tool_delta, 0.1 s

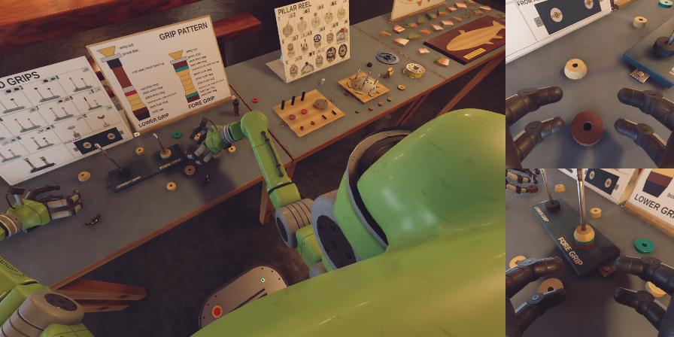R -214 588 459, -87 50 5, 6 -1 100, 48, tips 18 -32 131, 18 32 131, -18 32 131, -18 -32 131. L -595 625 296, 19 57 80, 97 0 -24, 52, tips 18 34 134, 18 -34 134, -18 -35 135, -18 35 134. Base. Camera 1455, 0 85 53, 100 0 0

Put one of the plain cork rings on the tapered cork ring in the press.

R469510470505500497501t500500500i500500500m500501500r500499500 L502500499500508500501t500500500i500500500m500500500r500500500 B500500500
